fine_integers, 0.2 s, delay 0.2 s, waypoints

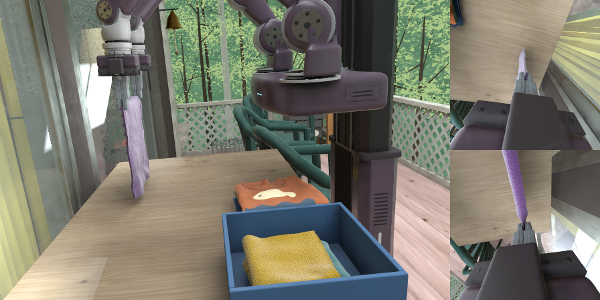R 500 -192 280, 6 0 -100, 100 0 6, 4. L 500 32 276, 5 0 -100, 100 0 5, 4. Base. Camera 300 941 373, -6 -96 -26, -99 8 -8
49988,-19208,28008,21948,21878,657,441,49991,3250,27624,22017,21929,571,433,0,0,0

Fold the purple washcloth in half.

50487,-19247,27008,21944,21869,650,0,50489,3210,26624,22050,21864,688,0,6,7,0
